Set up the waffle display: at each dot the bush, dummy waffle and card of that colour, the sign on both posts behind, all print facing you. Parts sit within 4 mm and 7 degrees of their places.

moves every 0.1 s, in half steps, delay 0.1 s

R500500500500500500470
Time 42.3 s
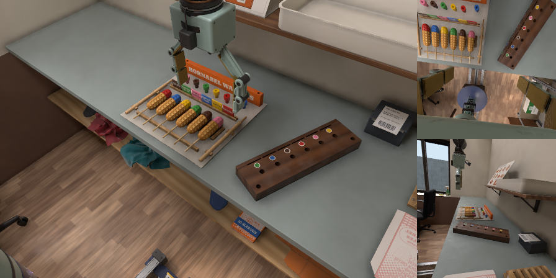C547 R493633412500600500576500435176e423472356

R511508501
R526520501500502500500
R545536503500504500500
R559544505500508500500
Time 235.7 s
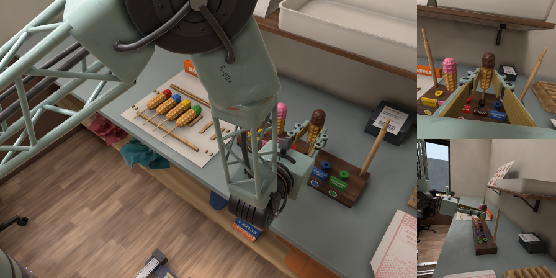C547 R563666405556523579581500442037e495532333

R500530500
R500524500
R498518499
R498512499
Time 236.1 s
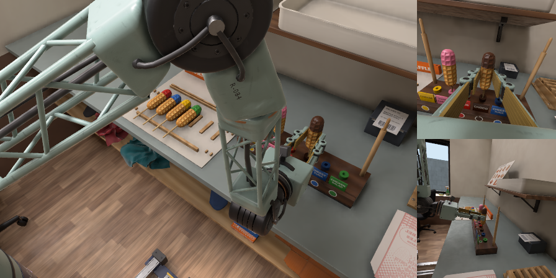C547 R563672405556523579581500442037e497537334

R500506500
hold
R500500500
hold
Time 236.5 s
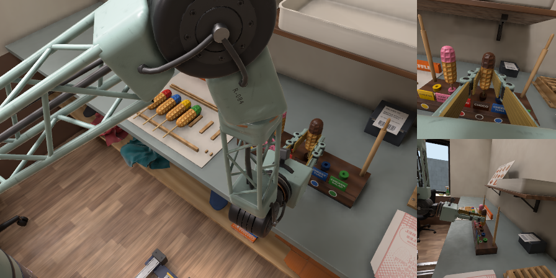C547 R563674405556523579581500442037e498537334

hold
R500500500500500500510
R500500500500500500509
hold
hold
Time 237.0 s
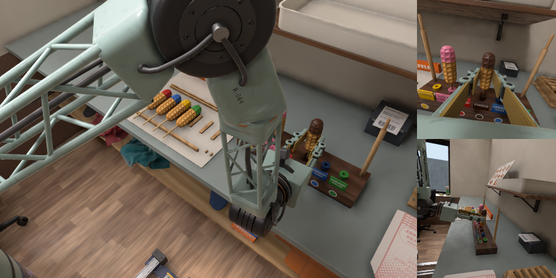C547 R563674405556523579581500442047e498537334

hold
hold
hold
hold
R488492483
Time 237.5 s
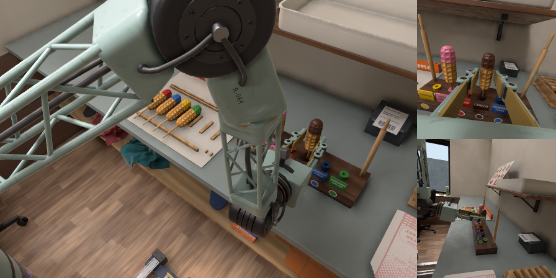C547 R563674405556523579581500442046e498537334

R476482467499500502495
R464476459497502503500
R455480469493502506500
R437488498483500512500
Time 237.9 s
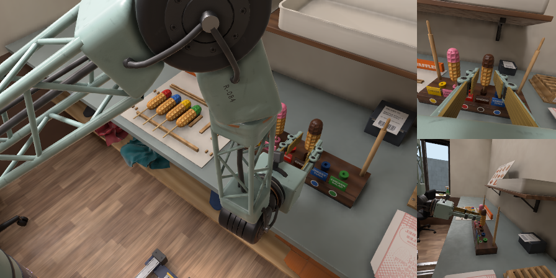C547 R556670398557526578580501441041e495530330

R426496528475498517500
R424504551468498516500
R431510554464500517500
R430510556463500518500
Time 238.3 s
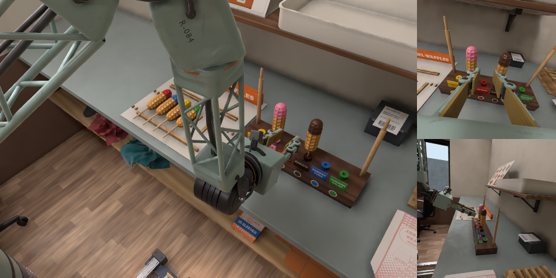C547 R542670405553544572581498441041e485517338

R430508558463500518500
R429510560461500518500
R428512562461500518500
R424510564463500518500
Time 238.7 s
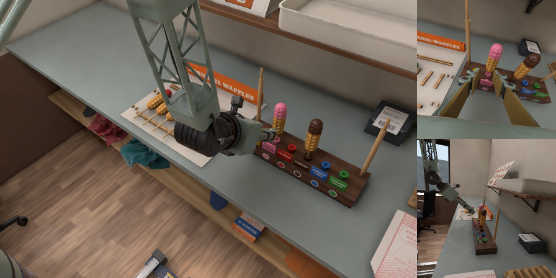C547 R526673419546569556581493442041e462499358

R422512565465502519500
R421510567464502521500
R418512568466502522500
R418510568470504523500
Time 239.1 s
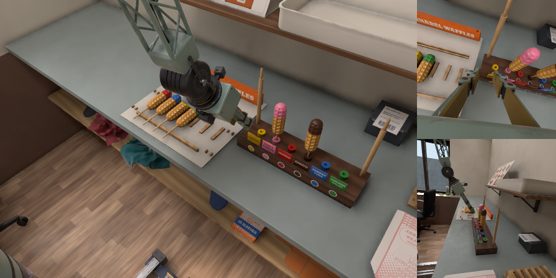C547 R509675433535587536582491443041e444493374

R418512568471506524500
R422514565472506527500
R419516566474506528500
R417516567477508531500
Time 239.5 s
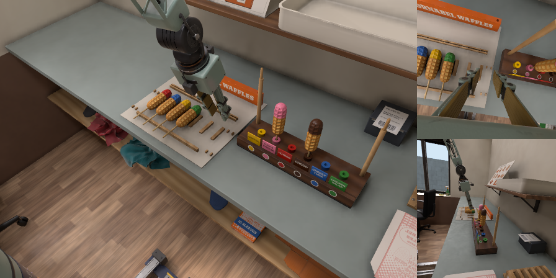C547 R495677446521596518581494441041e436494384

R423512564480508530500
R426516561483506532500
R429522560485506533500
R442530550488504527500
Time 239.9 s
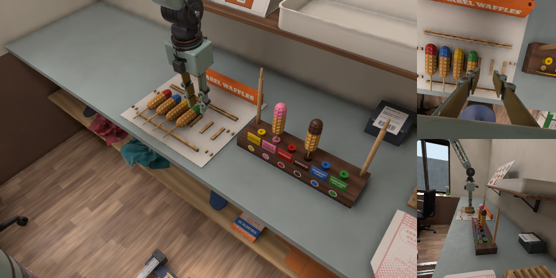C547 R476680462498600501577502436041e432505401

R456538539490500522500
R472538522496500514500
R490532508500500509500
R498518499
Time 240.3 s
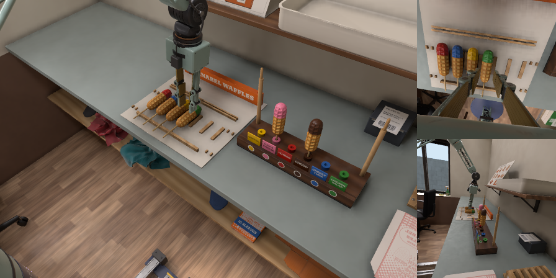C547 R469687468487599495576506436041e434515409

hold
hold
hold
R502514501
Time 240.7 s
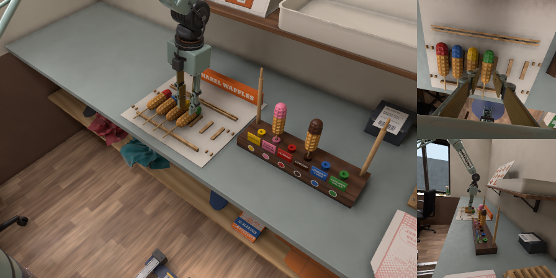C547 R469688467486599496576508436041e435515409

R501524503
R499532502
R497530501
R497526501
